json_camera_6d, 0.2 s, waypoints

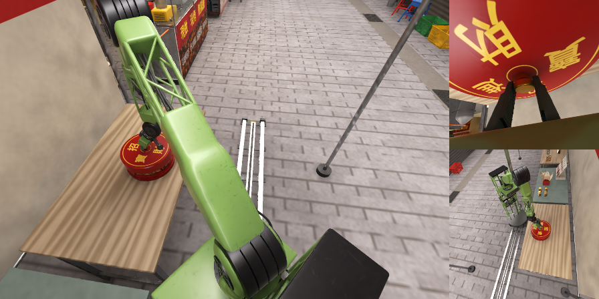R -439 -17 1148, -49 42 76, -36 70 -62, 33. Base. Camera 1782, 0 -66 -75
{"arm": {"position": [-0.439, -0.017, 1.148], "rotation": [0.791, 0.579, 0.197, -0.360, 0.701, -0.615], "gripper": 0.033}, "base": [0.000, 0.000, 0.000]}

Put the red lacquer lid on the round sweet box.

{"arm": {"position": [-0.438, -0.014, 1.146], "rotation": [0.792, 0.578, 0.197, -0.358, 0.701, -0.617], "gripper": 0.000}, "base": [0.000, 0.000, 0.000]}
